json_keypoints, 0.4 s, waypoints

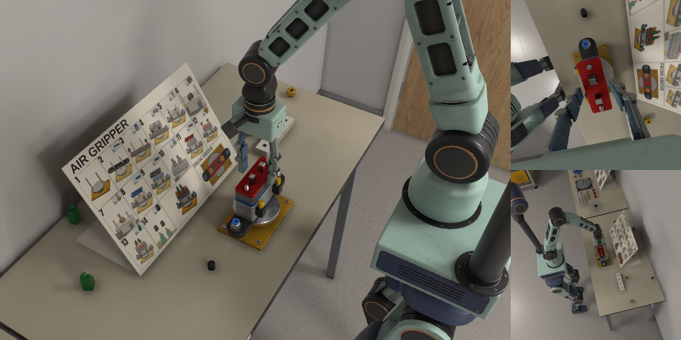R 412 47 167, 0 0 -100, 100 0 0, 59. Base. Camera -3 801 1054, 34 -61 -72, -87 -50 1
{"arm": {"points": [411.8, 46.4, 287.2, 372.2, 46.8, 167.3, 451.4, 47.0, 167.2]}, "base": [0.0, 0.0, 0.000]}

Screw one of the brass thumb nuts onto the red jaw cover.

{"arm": {"points": [428.2, 20.4, 327.0, 388.8, 21.0, 207.0, 468.0, 20.8, 207.1]}}
